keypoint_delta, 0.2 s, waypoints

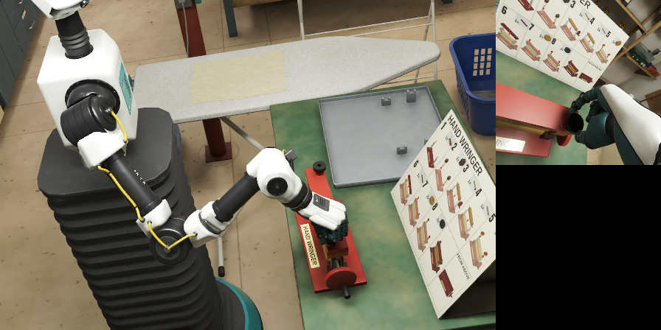R 37 1110 973, 0 100 0, 99 0 -14, 7, tips 1 32 124, 29 64 126, 6 45 75, -10 41 66, -21 40 60. Base. Camera 1291, -9 66 74, 99 14 0

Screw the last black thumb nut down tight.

R500500500505500499493500501t511503498i491494497m500500499r500500499l500500500 B500500500
